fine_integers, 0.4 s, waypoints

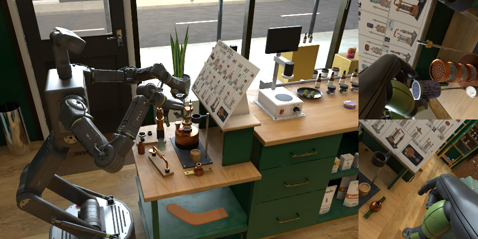R 472 -316 381, 17 3 -99, 97 17 17, 48, tips 15 4 124, 15 90 126, 6 43 74, -10 40 66, -21 39 59. L 589 44 312, 17 44 -88, -94 35 0, 18, tips 15 -24 124, 16 -69 125, 6 -45 63, -10 -43 55, -22 -42 51. Base. Camera 159 -1460 1074, 24 83 -50, 96 -28 -1
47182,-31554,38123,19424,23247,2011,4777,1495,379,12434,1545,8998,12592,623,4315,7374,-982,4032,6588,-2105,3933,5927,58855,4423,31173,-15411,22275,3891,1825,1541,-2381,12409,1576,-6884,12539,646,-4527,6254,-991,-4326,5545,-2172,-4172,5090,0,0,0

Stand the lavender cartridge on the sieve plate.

47183,-31493,38138,19412,23248,2018,4860,1496,408,12436,1544,8988,12594,625,4400,7303,-986,4024,6590,-2166,3938,5966,62295,1954,30116,-15670,21802,4146,289,1635,-3868,12031,1750,-5371,12136,650,-4453,6336,-1005,-4357,5525,-2138,-4180,5165,10,37,-9
